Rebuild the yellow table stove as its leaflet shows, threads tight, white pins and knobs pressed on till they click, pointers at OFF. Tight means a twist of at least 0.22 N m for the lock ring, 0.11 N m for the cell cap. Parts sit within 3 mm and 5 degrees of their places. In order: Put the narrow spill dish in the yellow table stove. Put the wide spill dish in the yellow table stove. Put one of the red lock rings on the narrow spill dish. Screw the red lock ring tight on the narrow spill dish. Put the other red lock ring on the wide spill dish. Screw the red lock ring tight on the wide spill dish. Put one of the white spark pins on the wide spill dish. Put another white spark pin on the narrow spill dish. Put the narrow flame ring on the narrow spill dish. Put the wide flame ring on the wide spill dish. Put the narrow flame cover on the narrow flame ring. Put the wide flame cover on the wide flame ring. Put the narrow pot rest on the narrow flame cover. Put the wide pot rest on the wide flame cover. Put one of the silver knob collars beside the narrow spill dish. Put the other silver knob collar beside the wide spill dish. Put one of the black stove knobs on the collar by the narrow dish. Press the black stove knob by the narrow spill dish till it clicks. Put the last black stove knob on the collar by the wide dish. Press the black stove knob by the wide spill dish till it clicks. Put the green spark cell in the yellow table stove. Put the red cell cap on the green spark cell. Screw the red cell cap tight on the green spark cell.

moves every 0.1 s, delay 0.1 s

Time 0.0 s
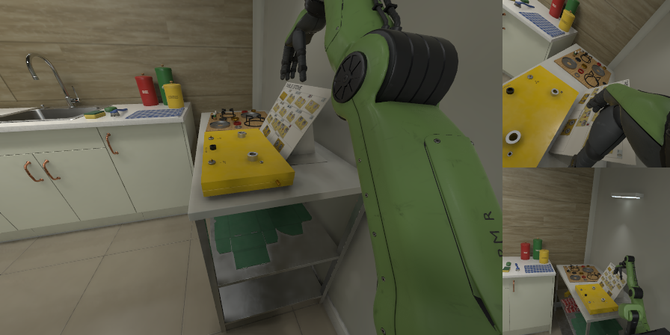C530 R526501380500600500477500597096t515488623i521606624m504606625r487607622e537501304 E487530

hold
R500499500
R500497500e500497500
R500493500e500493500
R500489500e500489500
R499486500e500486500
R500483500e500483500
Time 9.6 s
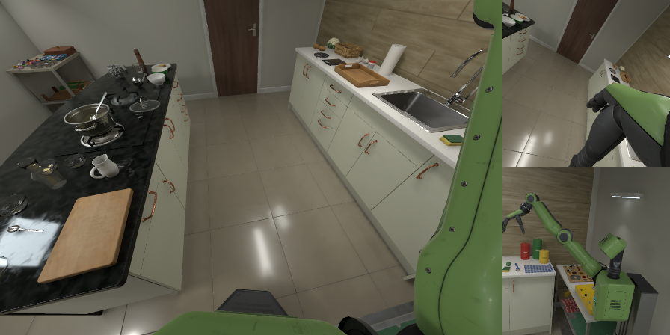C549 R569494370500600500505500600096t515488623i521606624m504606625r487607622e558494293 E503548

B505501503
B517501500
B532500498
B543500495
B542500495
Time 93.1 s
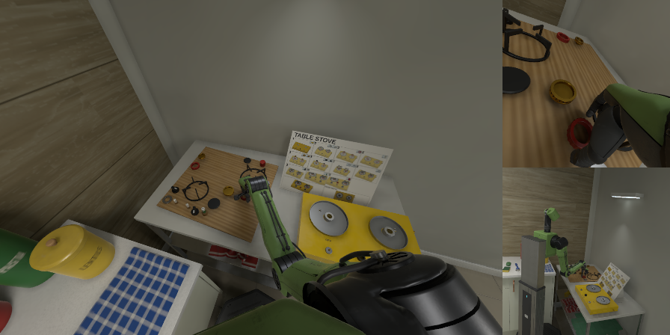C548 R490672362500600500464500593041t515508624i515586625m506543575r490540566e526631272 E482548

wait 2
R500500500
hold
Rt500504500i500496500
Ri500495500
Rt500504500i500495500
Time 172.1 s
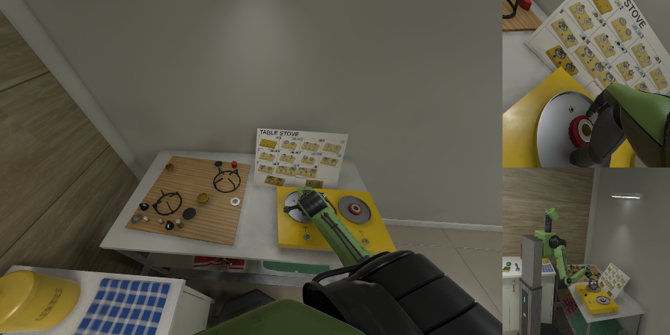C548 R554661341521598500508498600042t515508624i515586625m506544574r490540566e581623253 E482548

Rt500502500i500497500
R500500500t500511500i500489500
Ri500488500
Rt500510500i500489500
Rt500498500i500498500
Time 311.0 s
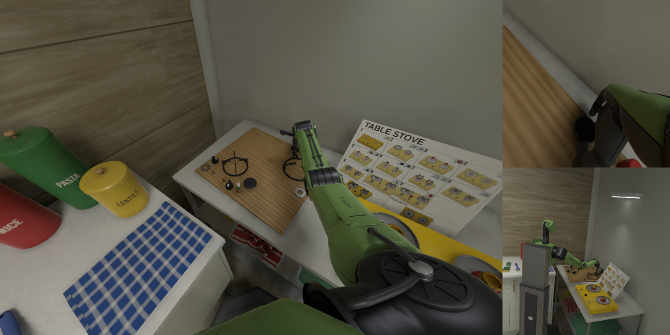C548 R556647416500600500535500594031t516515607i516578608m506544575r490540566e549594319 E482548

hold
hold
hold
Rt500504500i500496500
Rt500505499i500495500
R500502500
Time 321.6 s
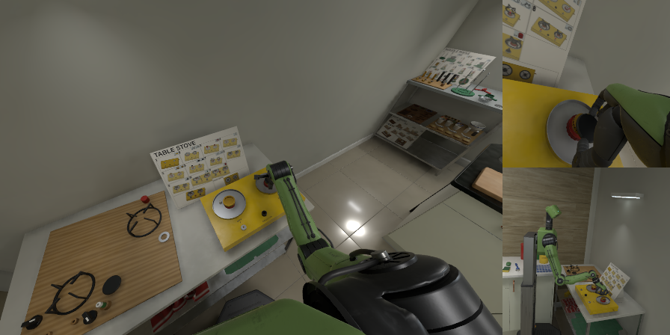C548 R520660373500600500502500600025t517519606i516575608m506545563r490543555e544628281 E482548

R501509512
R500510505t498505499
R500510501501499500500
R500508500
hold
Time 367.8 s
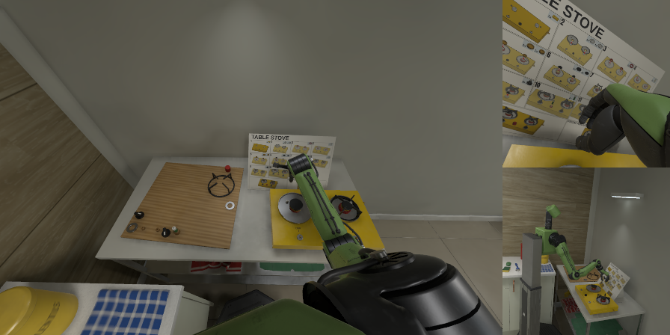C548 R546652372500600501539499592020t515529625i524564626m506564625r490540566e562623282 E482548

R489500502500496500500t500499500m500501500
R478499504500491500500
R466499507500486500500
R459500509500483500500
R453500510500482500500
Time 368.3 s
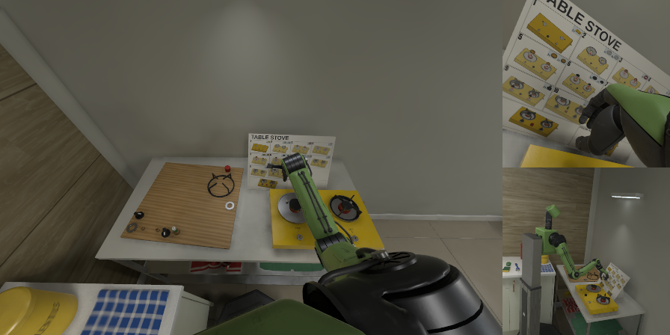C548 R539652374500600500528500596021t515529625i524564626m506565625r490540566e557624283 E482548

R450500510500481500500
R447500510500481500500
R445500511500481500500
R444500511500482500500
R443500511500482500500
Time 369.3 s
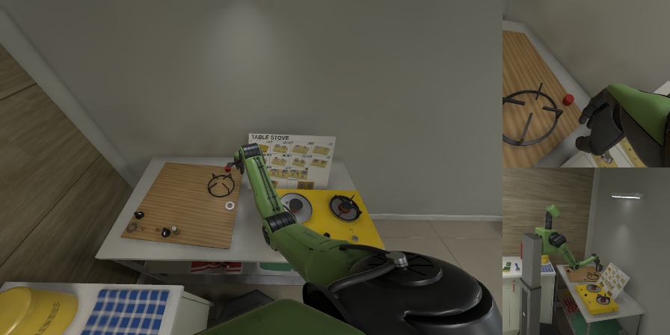C548 R482652385500600499463501593021t515529625i524564626m506565625r490540566e519617296 E482548

R458502508501490501500
R466506506500493501500
R475509504500495500500
R485513502
R494514501
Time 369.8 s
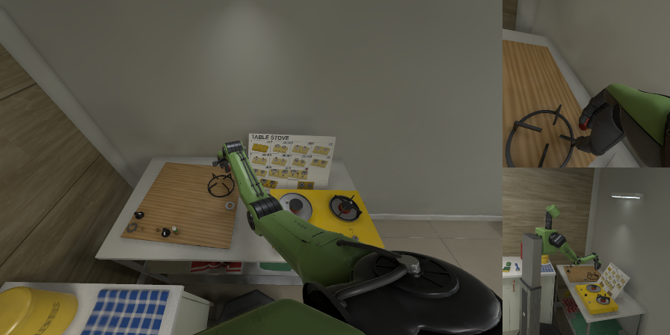C548 R464655389500600500450501587021t515529625i524564626m506565625r490540566e509608302 E482548

R499509500
hold
hold
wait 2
R500501500500500500500
R499501500
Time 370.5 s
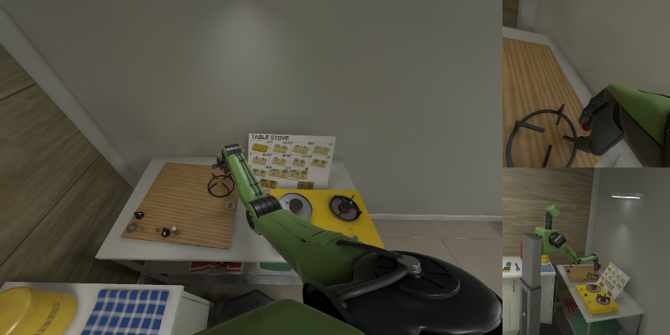C548 R464658389500600500450500587021t515529625i524564626m506565625r490540566e508607303 E482548

hold
R499499500
hold
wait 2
R500505500e500505500
R500513500e500513500
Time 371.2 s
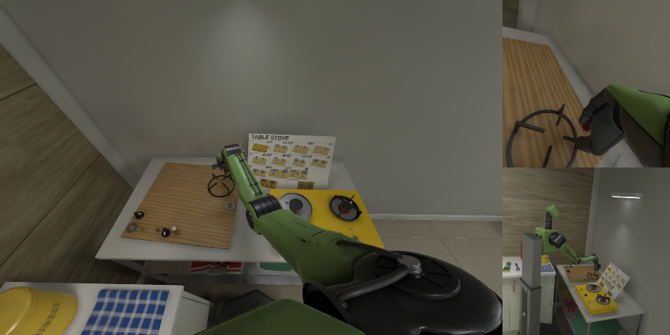C548 R463658389500600500450500587021t515529625i524564626m506565625r490540566e508607303 E482548

R500519500e500520500
R500518500e500519500
R500511500e500512500
hold
hold
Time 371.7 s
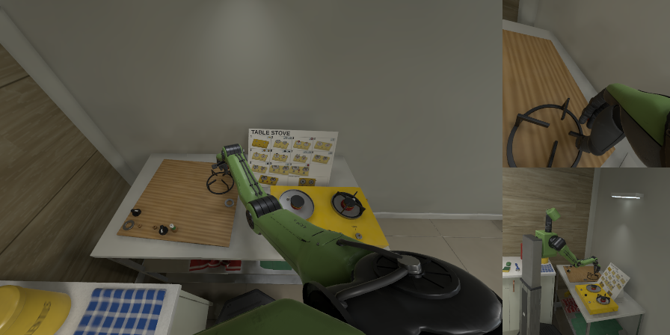C548 R463658389500600500450500587021t515529625i524564626m506565625r490540566e508607303 E482548

hold
hold
hold
R500507501
R500513502500501500500
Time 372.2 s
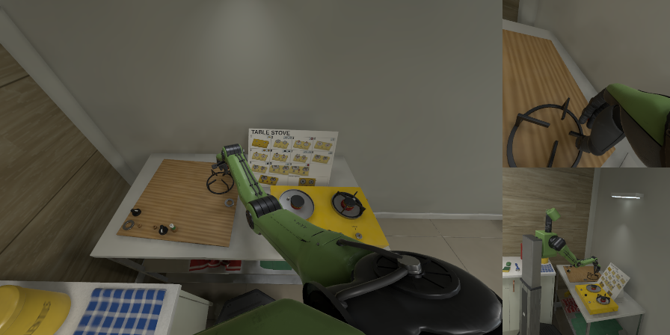C548 R463658389500600500450500587021t515529625i524564626m506565625r490540566e508607303 E482548

R500515502
R500513501
R501510500
R501508500
hold
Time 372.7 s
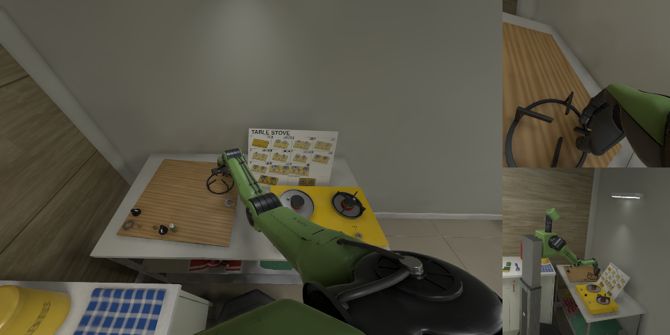C548 R463665390500600500451500587021t515529625i524564626m506565625r490540566e508605304 E482548

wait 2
R500500500
Rt500505500i500495500m500496500
Rt500506500i500494500m500495500
Ri500494500m500495500
Rt500505500i500493500m500495500
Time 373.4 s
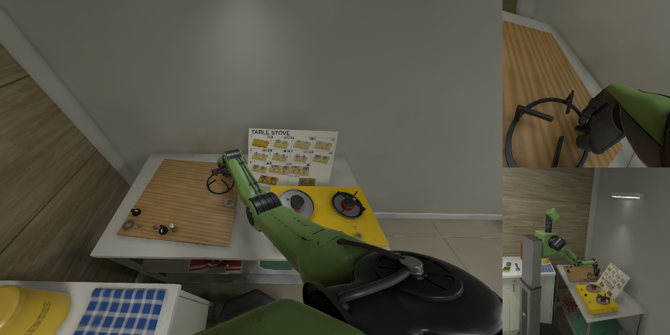C548 R463666390500600500451500587015t515532625i524561626m506562625r490540566e508605304 E482548

Rt500505500i500494500m500495500
Rt500505500i499493500m500497500
Rt500505500m500501500
Rt500506498i499495498m500496498
Rt502519492i497490495m499490495r500500498
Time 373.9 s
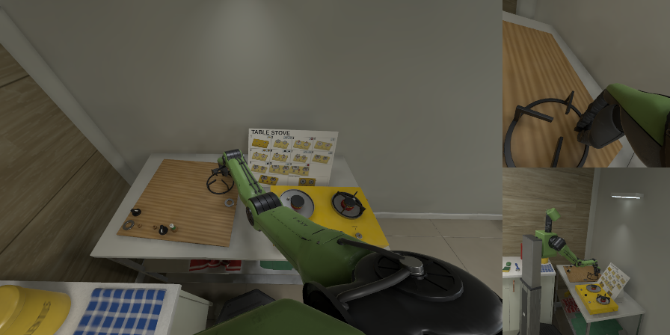C548 R463666390500600500451500587003t515537625i524554627m506558626r490540566e508605304 E482548

Rt504530485i496484492m499484492r500500497
Rt505533482i495482491m499484492
Rr500500497
Rt505532483r500500497
hold
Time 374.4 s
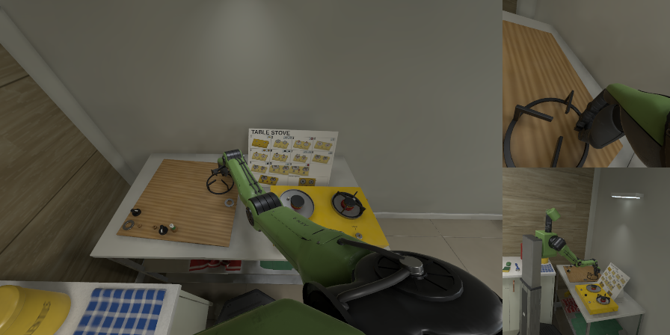C548 R463666390500600500451500587000t515540624i526552625m510556624r490540563e508605304 E482548

Rr500500497
hold
hold
Rt505533483m495485492r500501498
hold
R499499500
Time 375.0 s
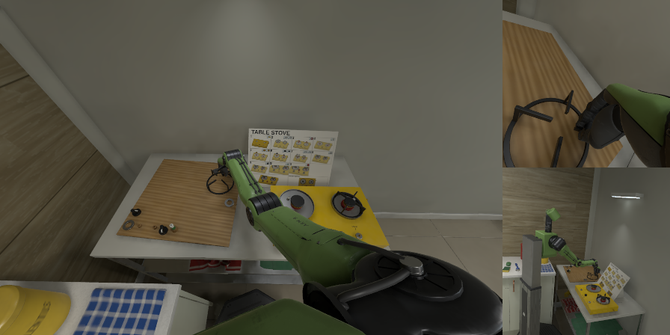C548 R464666390500600500451500587000t515540624i526551625m508556625r490541558e508605304 E482548

Rt509533482r500501499
hold
R500499500
Rm504487493r500496501
Rt508534482
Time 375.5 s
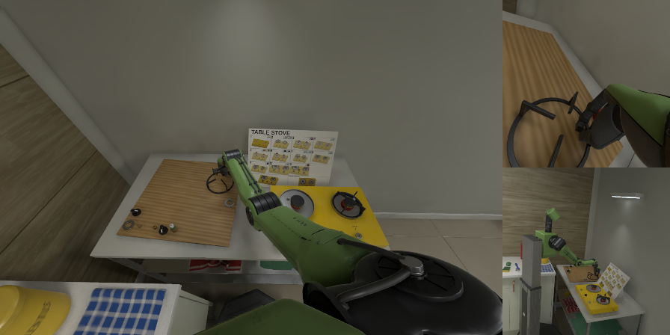C548 R463666390500600500451500587000t514539624i526551625m501555624r490542557e508605304 E482548

Rr500497502
Ri494485493r500499501
Rt507533483
hold
hold
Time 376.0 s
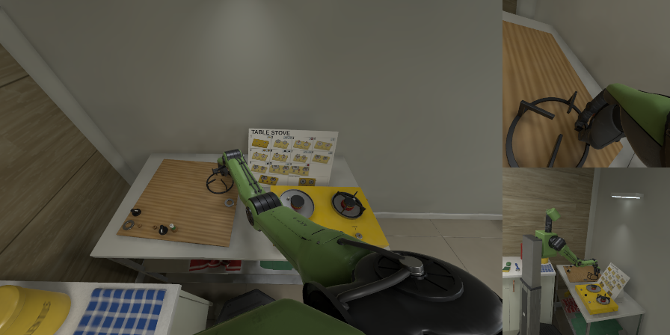C548 R463666390500600500451500587000t515539624i528551625m504555624r490538559e508605304 E482548

hold
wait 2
R500491500
R500482500501501501500
R500473499501501502500
R500468498
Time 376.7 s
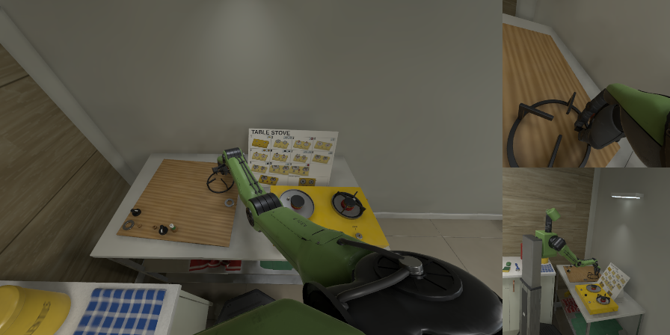C548 R464662390500600500451499587000t515539624i528551625m504555624r490538559e508606304 E482548

R500459499501501502500
R502454498501502502500
R511453493501504503500
R522458487501506503500
R536472480501509502500
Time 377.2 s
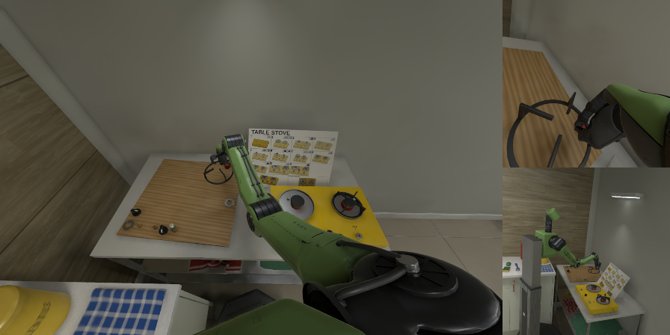C548 R466642389496600503454496589000t515539624i528551625m504555624r490538559e509609301 E482548

R546486476500511502500
R550497473500513502500
R551499473501515502500
R551501472501515502500
R551501472501516502500
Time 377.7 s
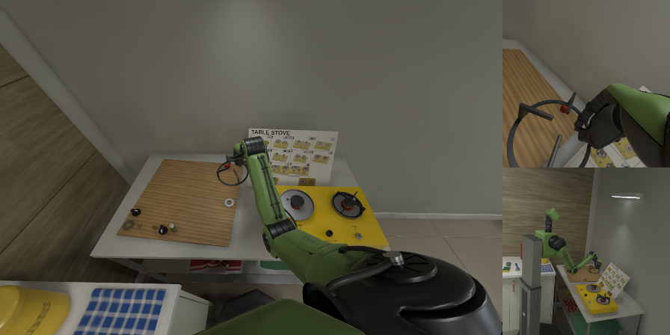C548 R487634377492600506473492596000t515539624i528551625m504555624r490538559e522621290 E482548

R551501472502516502500
R551501472502516502500
R550501472502517502500
R550501472501517501500
R550501472501517501500
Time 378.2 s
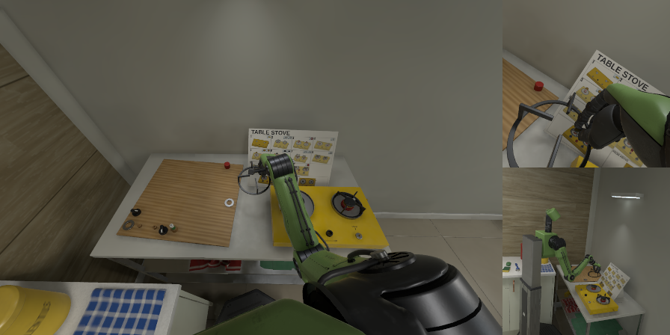C548 R513635363491599512502488599000t515539624i528551625m504555624r490538559e544630276 E482548

R550501472501517501500
R549500472501518501500
R546499473500518500500
R541499476500517500500
R536500479500516500500
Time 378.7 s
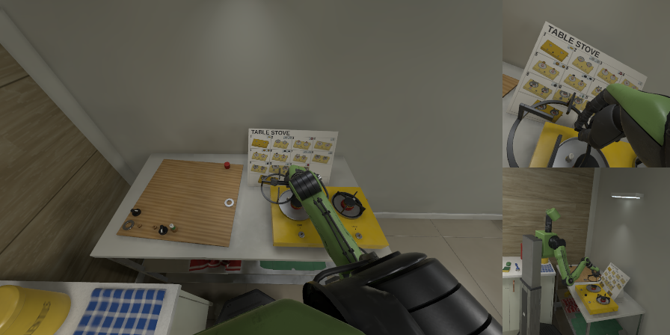C548 R538635349494598517532486594000t515539624i528551625m504555624r490538559e572625264 E482548

R530500481500514500500
R526500484499513499500
R520499487499510499500
R515500490500508500500
R508499494500505500500
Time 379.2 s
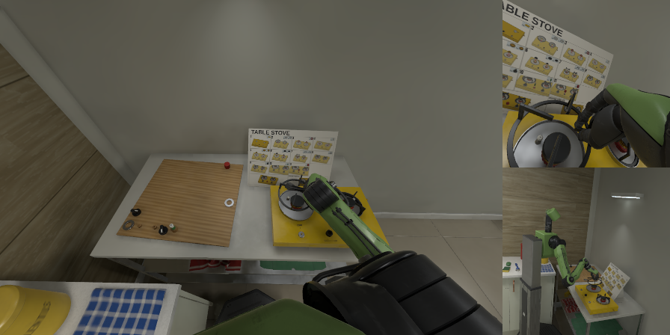C548 R553635341498598517552486584000t515539624i528551625m504555624r490538559e590616260 E482548

hold
R499499500
hold
hold
hold
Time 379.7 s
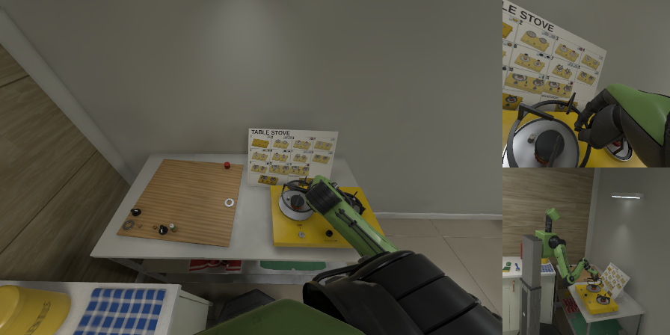C548 R556635339500599517557486581000t515539624i528551625m504555624r490538559e592614259 E482548

R499500500
hold
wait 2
R499510499501496501500
R499520499501493501500
R500524499500491500500
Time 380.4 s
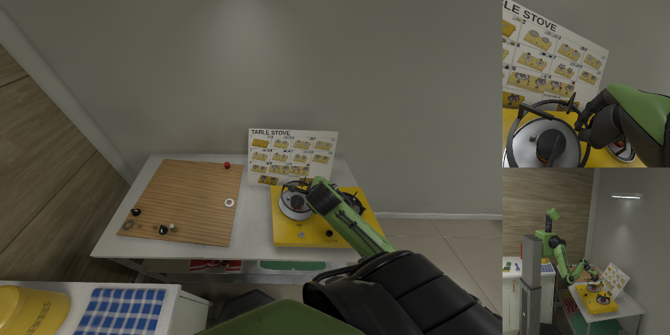C548 R556638339499598518554486583000t515539624i528551625m504555624r490538559e593614258 E482548

R500521500500492500500
R499514500498500501500
R498506499496508503500
R497501499495513504500
R498500499494514504500
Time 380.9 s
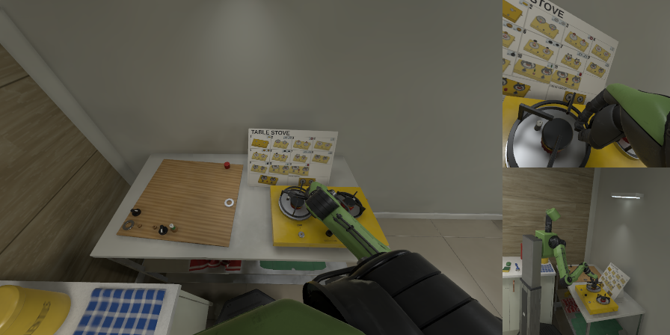C548 R556646339496599514554491583000t515539624i528551625m504555624r490538559e592615254 E482548

R499500499494514504500
R499501498495514504500
R499501498495515504500
R499500498495516505500
R499500497496518505500
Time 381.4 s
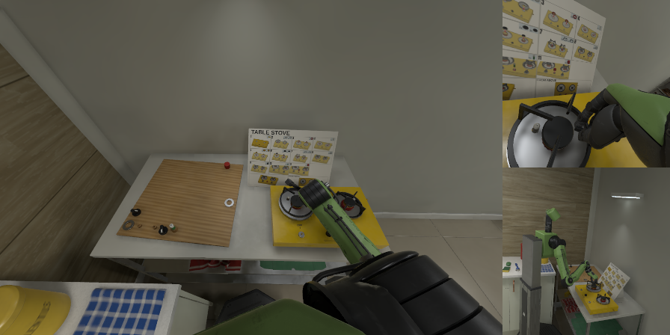C548 R555646338492600505574502567000t515539624i528551625m504555624r490538559e583621260 E482548

R499501497496517505500
R499501498498511503500
R499500499
R500500499
R499500499500500500500
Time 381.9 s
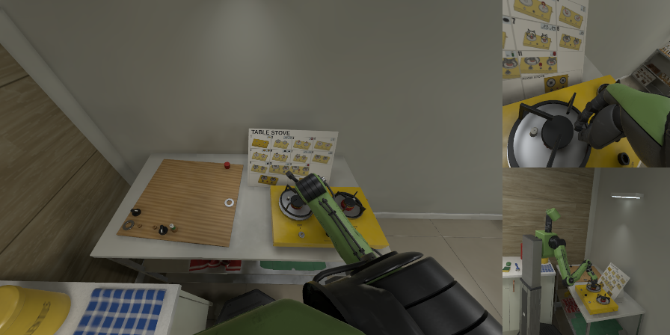C548 R555647337487599503586509551000t515539624i528551625m504555624r490538559e578623263 E482548

hold
R499499500
hold
R499501500500499500500
R499503501500497500500
R499506501500497500500
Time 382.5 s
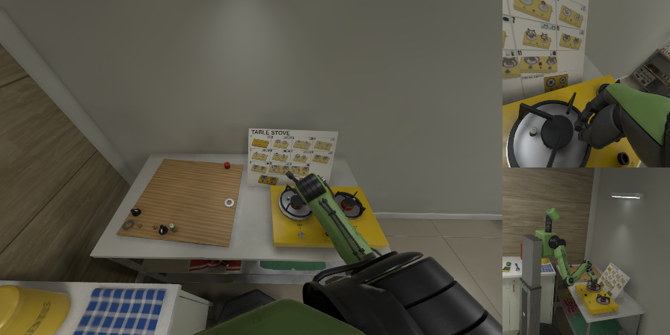C548 R555647337488599503585509551000t515539624i528551625m504555624r490538559e577623263 E482548

R500507501500498500500
R501507501
R501505501
R500503501
R499501500501499500500
